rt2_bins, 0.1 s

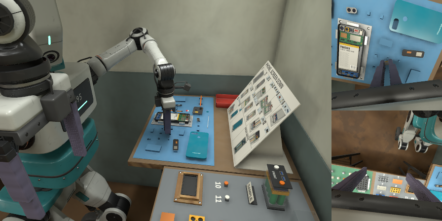R 292 -331 285, 0 0 -100, 0 100 0, 128. L 398 208 26, 0 0 -100, 33 -94 0, 14. Base. Camera 522 -582 568, -14 86 -49, 99 14 -3

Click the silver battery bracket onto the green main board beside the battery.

0 128 128 128 128 128 128 0 133 144 131 128 128 117 231 128 128 128
